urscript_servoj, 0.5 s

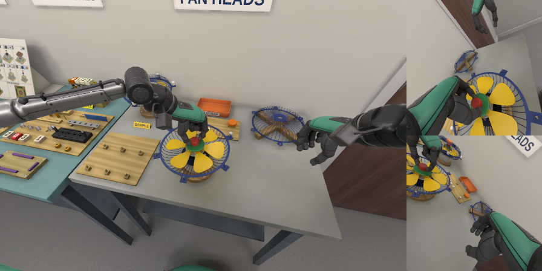R joints 68 72 -64 131 64 -65 36, 427 -174 172, 0 0 -100, 90 43 0, 30, tips 15 24 125, 21 69 126, 4 70 126, -12 70 122, -27 72 109. L joints 76 65 -77 121 79 -55 5, 435 127 146, 0 0 -100, -62 79 0, 10, tips 16 -30 124, 16 -65 125, 7 -45 63, -10 -43 56, -22 -42 51. Torso joints 305. Base. Head 13 42. Camera 110 19 513, 68 17 -72, 22 -97 -1
servoj([1.1847, 1.2592, -1.1253, 2.2937, 1.1188, -1.1300, 0.6240]) # right
rq_move(175) # right
set_thumb([0.015, 0.024, 0.125]) # right
set_index([0.021, 0.069, 0.126]) # right
set_middle([0.004, 0.070, 0.126]) # right
set_ring([-0.012, 0.070, 0.122]) # right
set_little([-0.027, 0.072, 0.109]) # right
servoj([1.3276, 1.1294, -1.3435, 2.1204, 1.3838, -0.9516, 0.0871]) # left
rq_move(228) # left
set_thumb([0.016, -0.030, 0.124]) # left
set_index([0.016, -0.065, 0.125]) # left
set_middle([0.007, -0.045, 0.063]) # left
set_ring([-0.010, -0.043, 0.056]) # left
set_little([-0.022, -0.042, 0.051]) # left
set_torso([0.305])
set_base([0.000, 0.000, 0.0000])
set_head([0.2264, 0.7343])

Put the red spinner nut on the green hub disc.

set_middle([0.004, 0.070, 0.125]) # right
set_ring([-0.012, 0.070, 0.121]) # right
servoj([1.3260, 1.1292, -1.3432, 2.1211, 1.3850, -0.9503, 0.0877]) # left
rq_move(220) # left
set_thumb([0.016, -0.028, 0.125]) # left
set_index([0.015, -0.068, 0.125]) # left
set_ring([-0.011, -0.043, 0.056]) # left
set_little([-0.021, -0.042, 0.051]) # left
